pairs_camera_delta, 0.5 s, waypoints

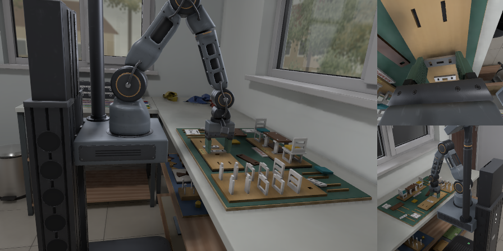R 107 85 971, -6 97 25, -97 0 -22, 62. Base. Camera 372, 6 -96 -26

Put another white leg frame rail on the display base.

position x=-1 y=+12 z=+3 rotation rx=+0.8 ry=-0.4 rz=-0.4 grip=-10 | base forward=+1 left=+0 turn_left=+0.0
